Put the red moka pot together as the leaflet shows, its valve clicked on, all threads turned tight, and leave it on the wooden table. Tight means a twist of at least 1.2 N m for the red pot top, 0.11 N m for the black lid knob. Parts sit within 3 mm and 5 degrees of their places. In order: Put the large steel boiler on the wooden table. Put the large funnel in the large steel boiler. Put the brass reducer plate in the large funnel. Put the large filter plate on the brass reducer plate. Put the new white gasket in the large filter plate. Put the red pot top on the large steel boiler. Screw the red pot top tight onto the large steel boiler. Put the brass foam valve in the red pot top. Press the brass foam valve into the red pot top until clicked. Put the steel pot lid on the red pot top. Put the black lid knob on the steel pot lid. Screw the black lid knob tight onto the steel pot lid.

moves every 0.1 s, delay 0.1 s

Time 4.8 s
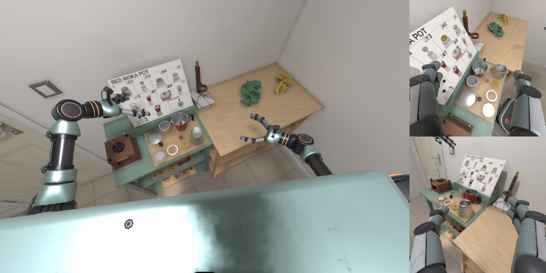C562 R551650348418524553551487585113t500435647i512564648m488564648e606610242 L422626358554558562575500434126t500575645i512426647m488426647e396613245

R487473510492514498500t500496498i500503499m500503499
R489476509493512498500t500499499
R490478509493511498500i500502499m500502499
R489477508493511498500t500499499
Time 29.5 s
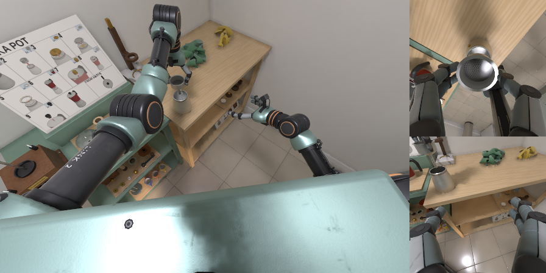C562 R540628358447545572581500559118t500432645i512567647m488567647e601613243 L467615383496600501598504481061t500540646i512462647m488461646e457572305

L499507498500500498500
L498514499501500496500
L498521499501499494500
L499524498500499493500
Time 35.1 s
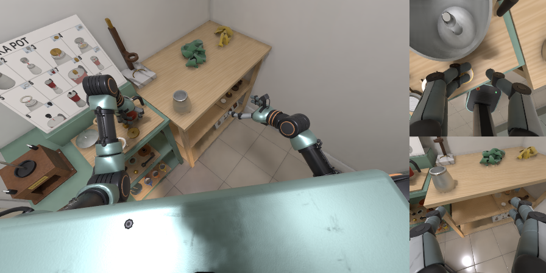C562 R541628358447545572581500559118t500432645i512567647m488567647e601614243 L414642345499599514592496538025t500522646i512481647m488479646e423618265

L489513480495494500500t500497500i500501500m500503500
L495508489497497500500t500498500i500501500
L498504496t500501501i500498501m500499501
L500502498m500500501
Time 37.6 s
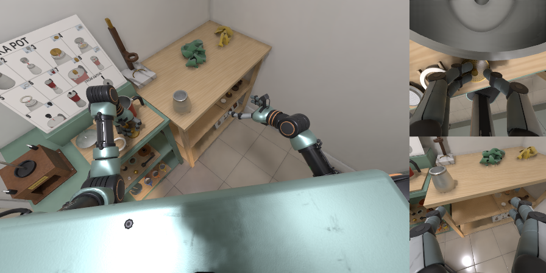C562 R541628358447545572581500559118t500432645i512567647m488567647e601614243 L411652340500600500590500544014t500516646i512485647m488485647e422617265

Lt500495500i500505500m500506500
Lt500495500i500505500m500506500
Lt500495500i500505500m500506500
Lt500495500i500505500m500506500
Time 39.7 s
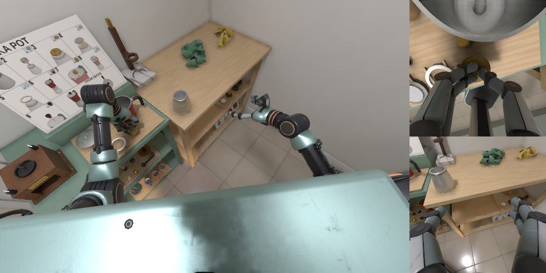C562 R541628358447545572581500559118t500432645i512567647m488567647e601614243 L411646341498600510589497545000t500509645i512492646m488493646e421619262

L515484524513497495500
L523479532515496492500
L529477537516496490500
L532477537513497491500
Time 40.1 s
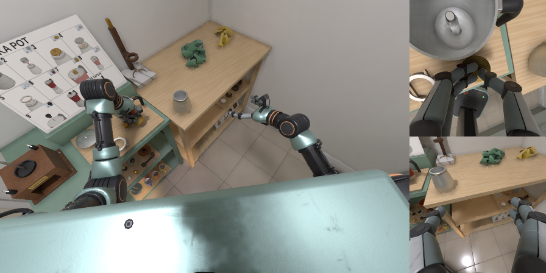C562 R541628358447545572581500559118t500432645i512567647m488567647e601614243 L419639353506596528586481547000t500509645i512492646m488493646e423618265

L536479536509498492500
L542481536504500494500
L547484534497501497500
L550486532492501501500
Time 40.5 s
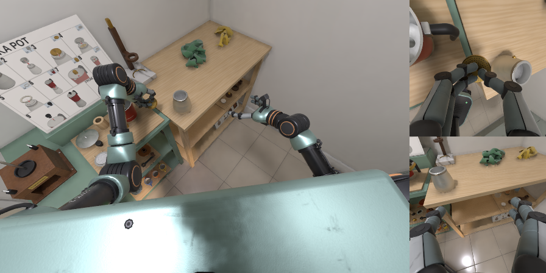C562 R541628358447545572581500559118t500432645i512567647m488567647e601614243 L436631369515591537583467546000t500509645i512492646m488493646e434614275

L552489528487502505500
L547492520485503507500
L537495513486503508500
L531498509487503508500
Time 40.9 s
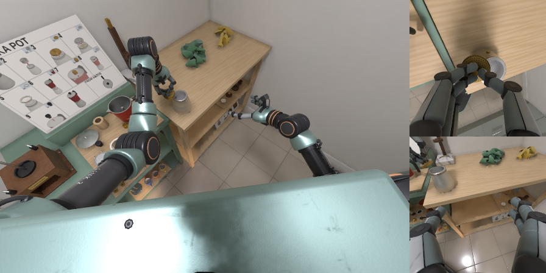C562 R540628358447545572581500559118t500432645i512567647m488567647e601614243 L458627381508599515586486548000t500509645i512492646m488493646e452593295

L526500507489502508500
L520501505491502507500
L513502502495501505500
L505502499498500502500
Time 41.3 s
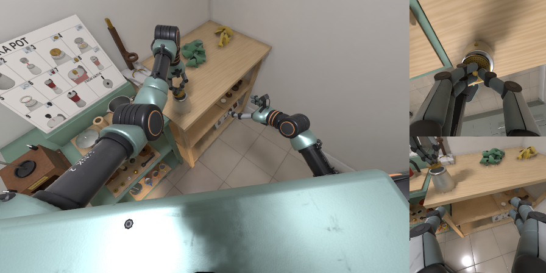C562 R540628358447545572581500559118t500432645i512567647m488567647e601613242 L467628383497600502588502547000t500509645i512492646m488493646e456576304

hold
hold
hold
hold
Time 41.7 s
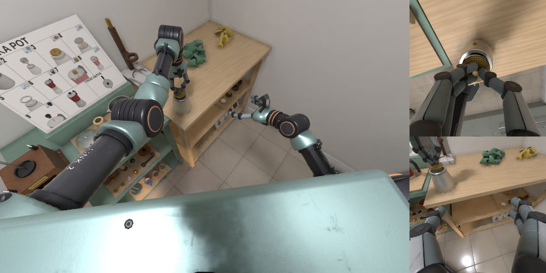C562 R540628358447545572581500559118t500432645i512567647m488567647e601614243 L468628383497600501588502547000t500509645i512492646m488493646e457575304

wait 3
L498499498
L498499497
hold
hold
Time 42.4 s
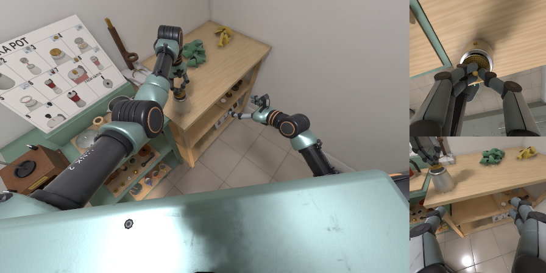C562 R540628358447545572581500559118t500432645i512567647m488567647e601613243 L467628383497600501588502547000t500509645i512492646m488493646e457576304

hold
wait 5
L499499499501500496500
L498499499501500493500
L497500499501500492500
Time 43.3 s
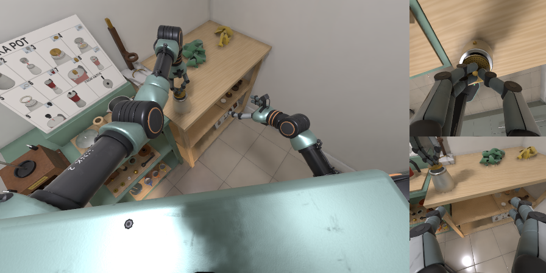C562 R540628358447545572581500559118t500432645i512567647m488567647e601613243 L468628383501600502588498547000t500509645i512492646m488493646e455578303

L498500499501500492500
L499503498501500495500
L499505498
L497505498
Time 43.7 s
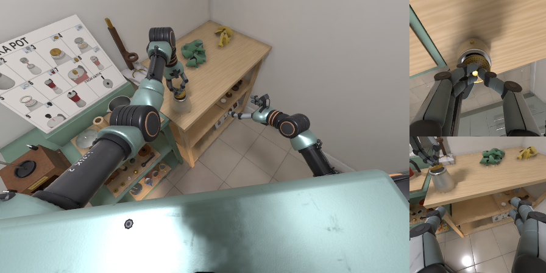C562 R541628358447545572581500559118t500432645i512567647m488567647e601613243 L468629383509600503588490547000t500509645i512492646m488493646e454580302

L495503498
L497503498499500503500
L500505499499500505500
L501507499499500506500
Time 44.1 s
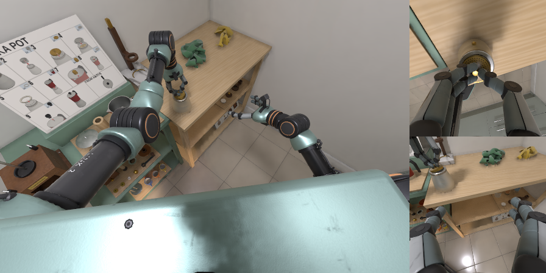C562 R541628358447545572581500559118t500432645i512567647m488567647e601613243 L467631383507600502588493547000t500509645i512492646m488493646e454580303

L502509499499500506500
L502509500499500505500
L501509499499500504500
L500505498t500497499i500502500m500503499
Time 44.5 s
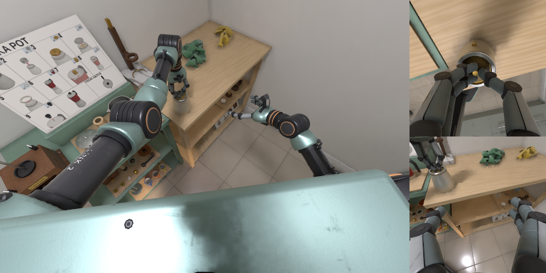C562 R540628358447545572581500559118t500432645i512567647m488567647e601613243 L467636383498600500588501547000t500509645i512492646m488493646e455575304

L500501498500500501500t500501500i500499500m500498500
Lt500504500i500496500m500496500
Lt500504500i500496500m500495500
hold
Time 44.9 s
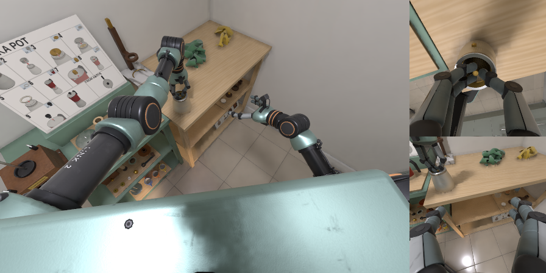C562 R540628358447545572581500559118t500432645i512567647m488567647e601613243 L468637383497600500588503547004t500511645i512490646m488490646e455574305

L499498498
L499495498
L499490498
L499485498m500501500
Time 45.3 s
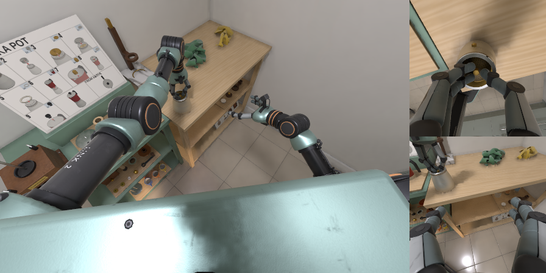C562 R540628358447545572581500559118t500432645i512567647m488567647e601613243 L468636383497600500588503547009t500513645i512488646m488487647e456574305

L499482498
L499483498
L499487498
hold
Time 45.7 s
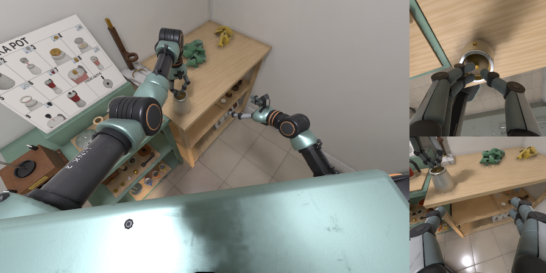C562 R540628358447545572581500559118t500432645i512567647m488567647e601613243 L467630383497600500588503547008t500513645i512488646m488488647e456574304

hold
L500499498
hold
hold
hold
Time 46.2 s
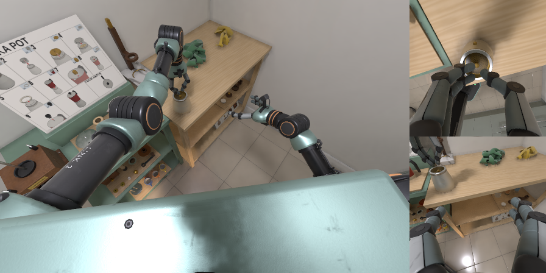C562 R540628358447545572581500559118t500432645i512567647m488567647e601613243 L468628383497600500588503547008t500513645i512488646m488488647e456574305

L495495497501500500500t500509500i500491500m500490500
L489492496502499501500t500518500i500483500m500482500
L478491492503496502500t500524500i500476500m500475500
L467492487505494503500t500527500i500473500m500473500
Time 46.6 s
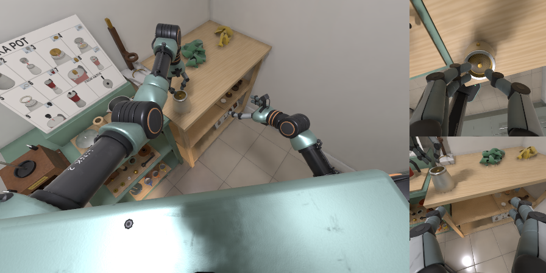C562 R540628358447545572581500559118t500432645i512567647m488567647e601613243 L463626382495600502587503549039t500529645i512473647m488473647e456580302

L456495481506493505500t500520500i500479500m500479500
L451498478506492506500
L447501474507492507500t500505500
L447502471508493508500
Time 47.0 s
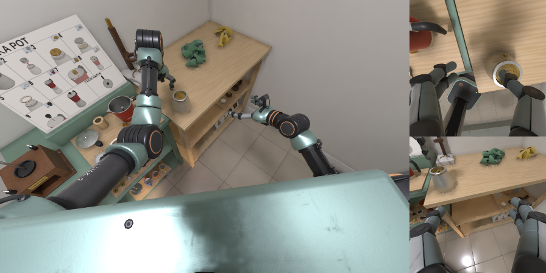C562 R540628358447545572581500559118t500432645i512567647m488567647e601613243 L443625373487598512581504559078t500548645i512453647m488453647e452597292

L447502468508494509500
L449502467507494509500i500499500
L449503464507495510500
L451504463508496510500
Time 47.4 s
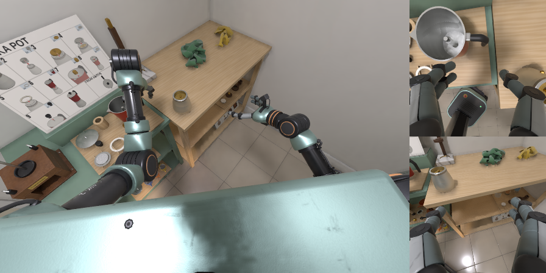C562 R541628358447545572581500559118t500432645i512567647m488567647e601613243 L420626359473594522575507566079t500549645i512452647m488453647e445611278

L454504462508497511500
L456505461507498511500
L457507461508500511500
L457509459509502512500
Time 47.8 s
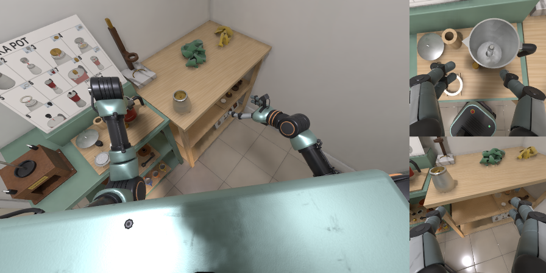C562 R541628358447545572581500559118t500432645i512567647m488567647e601613243 L401629343458585532572510569079t500549645i512452647m488453647e433622258

L458511456510504513500
L462513456511506513500
L470515457511508512500
L480516461511510510500
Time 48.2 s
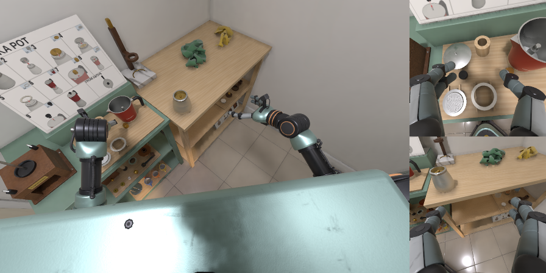C562 R541628358447545572581500559118t500432645i512567647m488567647e602614243 L385634325446569548575513564080t500549645i512452647m488452647e410621223

L486518463510512509500
L494520464510514507500
L502521465510516506500
L507521469508516504500
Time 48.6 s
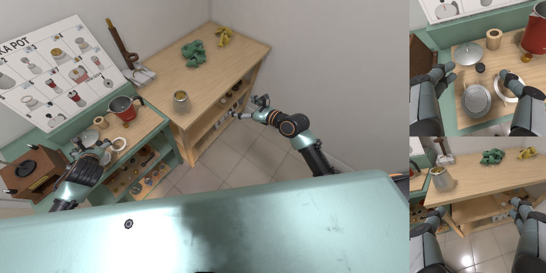C562 R541628358447545572581500559118t500432645i512567647m488567647e601614244 L382642310451554568585514550080t500549645i512452647m488452647e389597195

L509518476505512502500
L507513485503508500500
L503506494
L501503499
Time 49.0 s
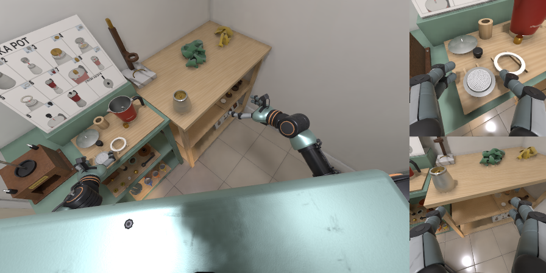C562 R541628358447545572581500559118t500432645i512567647m488567647e601614244 L385648304460550577591513539080t500549645i512452647m488452647e385589189

hold
hold
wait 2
L500499499
hold
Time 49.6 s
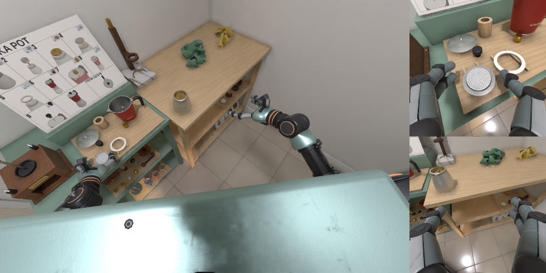C562 R541628358447545572581500559118t500432645i512567647m488567647e601614244 L385648304460550577591513539080t500549645i512452647m488452647e386589189

hold
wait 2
L501499500
hold
L501499500
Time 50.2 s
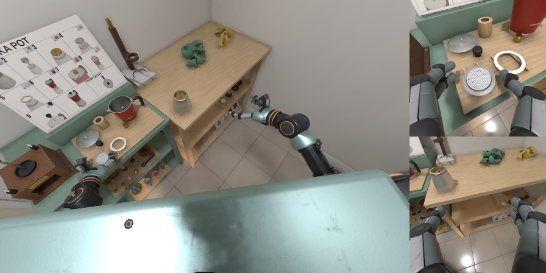C562 R541628358447545572581500559118t500432645i512567647m488567647e601614244 L385648304460550577591513539080t500549645i512452647m488452647e387589188

hold
hold
L500503501
L500507502
